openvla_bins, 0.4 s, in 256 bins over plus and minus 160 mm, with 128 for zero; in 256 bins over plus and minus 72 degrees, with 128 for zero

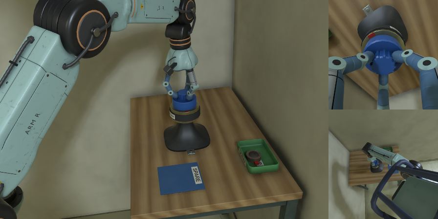R 61 -52 915, 10 85 52, -56 -38 73, 34, tips 0 -25 146, 22 12 146, -22 13 146. Base. Camera 584, -8 -86 -50

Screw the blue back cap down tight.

128 128 128 136 203 174 34 128 128 128 128 128 128 128 128 128 128 128 128
